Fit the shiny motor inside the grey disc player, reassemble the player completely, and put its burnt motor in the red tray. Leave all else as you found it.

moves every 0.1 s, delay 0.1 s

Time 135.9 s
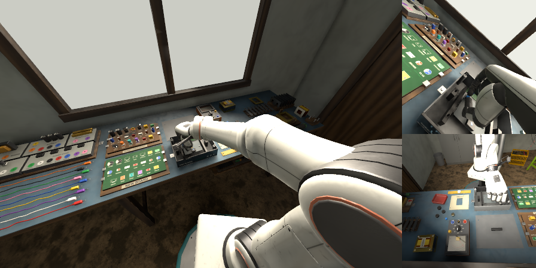C546 R474645369496600508446491583000t524553655i526581657m509564589r485560580l469559572e537532259 E504545

R500499499
hold
R501499499
hold
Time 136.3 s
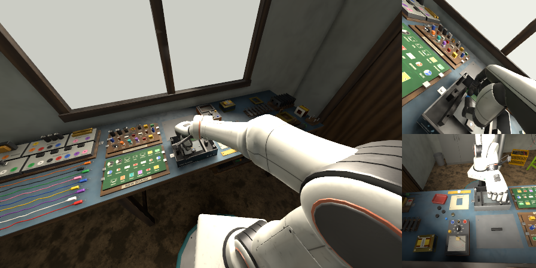C546 R473645369496600507446492583000t525553655i526581657m509564589r486561579l469559572e537532258 E504545

hold
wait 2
R501493500
R501487500
R505481502
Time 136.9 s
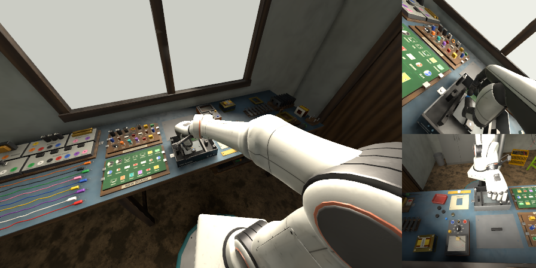C546 R474643369496600507446492583000t525553655i526581657m509564589r486561579l469559572e538532258 E504545

R512480505
R522482511
R530487516
R538493520
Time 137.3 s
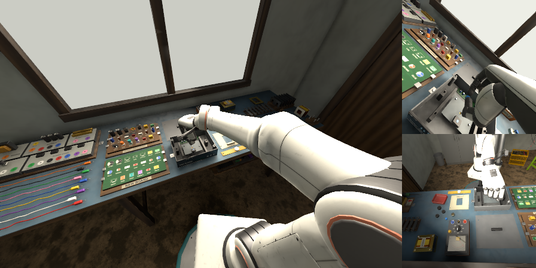C546 R480635372496600507446491583000t525553655i526581657m509564589r486561579l469559572e539532255 E504545

R544496523
R547498524
R547499524
R547501524
